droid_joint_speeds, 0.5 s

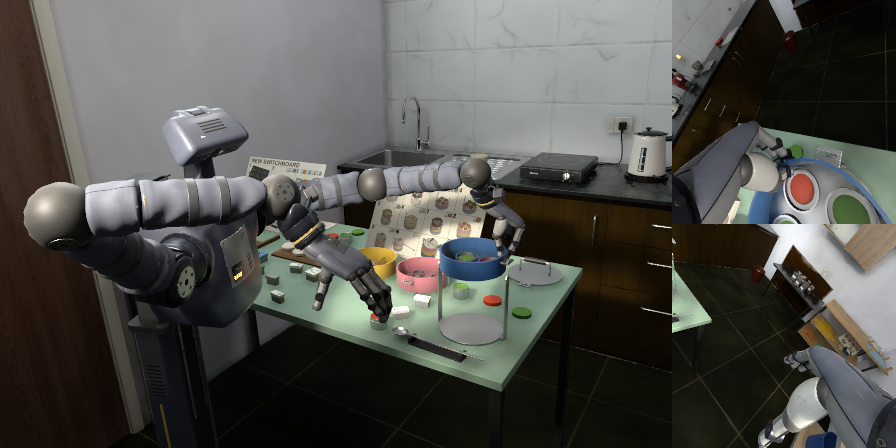R joints -7 130 26 121 104 -56 51, 463 -270 324, 0 0 -100, 100 0 0, 96, tips 15 -12 123, 21 106 124, 4 106 125, -13 107 122, -28 104 102. L joints 93 31 -79 59 65 -85 51, 711 270 208, -15 -7 -99, -90 -41 17, 0, tips 15 -40 124, 24 -52 126, 6 -53 125, -11 -43 56, -22 -42 51. Torso joints 631. Base. Camera 696 -1060 764, -28 90 -33, 96 28 -7

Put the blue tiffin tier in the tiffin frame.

[0.00, 0.00, 0.00, 0.00, 0.00, 0.00, 0.00, 0.00, 0.000, 0.000, 0.000, 0.000, 0.000, 0.000, 0.000, 0.000, 0.000, 0.000, 0.000, 0.000, 0.000, 0.000, 0.000, -0.09, 0.02, -0.07, 0.04, -0.01, 0.10, 0.09, 1.00, 0.000, 0.000, 0.000, 0.000, 0.000, 0.000, 0.000, 0.000, 0.000, 0.000, 0.000, 0.000, 0.000, 0.000, 0.000, -0.001, 0.000, 0.000, 0.000]
